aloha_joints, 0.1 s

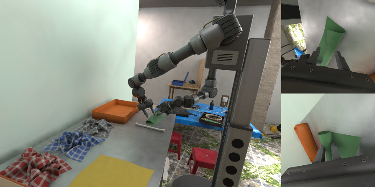R joints -4 9 -50 88 41 -33 -78, 442 -110 24, 77 3 -63, -63 -3 -77, 19. L joints 57 -4 -91 27 -74 14 33, 454 31 53, -42 -33 -84, 89 2 -45, 50. Torso joints 916. Base. Camera 143 1082 452, 35 -91 -21, -92 -38 8
[1.001, -0.070, -1.584, 0.470, -1.297, 0.245, 0.582, 0.46, -0.078, 0.155, -0.866, 1.538, 0.712, -0.570, -1.364, 0.17, 0.916, 0.000, 0.000, 0.000]

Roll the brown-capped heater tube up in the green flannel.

[1.036, -0.139, -1.826, 0.362, -1.241, 0.499, 0.616, 0.46, -0.087, 0.153, -0.883, 1.491, 0.732, -0.441, -1.336, 0.15, 0.916, 0.000, 0.000, 0.000]
